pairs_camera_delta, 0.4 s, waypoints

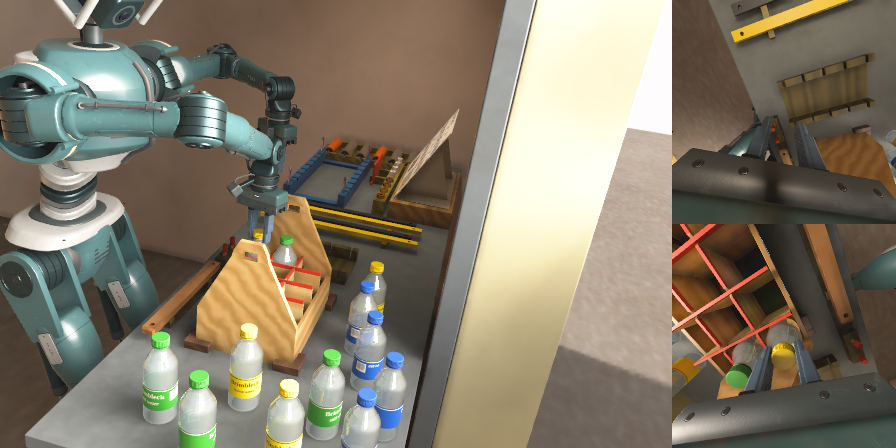R -179 27 1436, -12 91 39, -87 -29 41, 29. L -167 -158 1655, -12 91 40, 71 36 -60, 32. Base. Camera 1539, 12 -91 -40

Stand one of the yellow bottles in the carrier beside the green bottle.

R: position x=+0 y=+3 z=+1 rotation rx=+0.4 ry=-0.1 rz=+0.1 grip=+27 | L: position x=+0 y=+0 z=+0 | base forward=+0 left=+0 turn_left=+0.0
